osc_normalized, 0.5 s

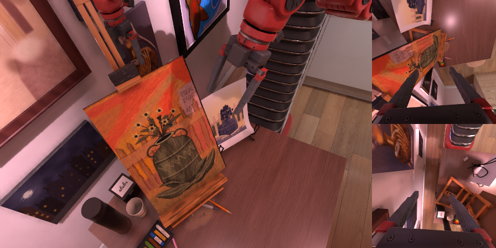R 622 -356 419, 0 0 -100, 0 100 0, 80. L 706 52 475, 35 -25 -90, 28 95 -15, 80. Camera 1025 206 853, -44 -41 -80, -53 84 -14

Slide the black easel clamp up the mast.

[0.000, -0.001, 0.000, 0.000, 0.000, 0.000, -1.00, 0.063, -0.564, 0.305, 0.068, -0.411, -0.065, -1.00]
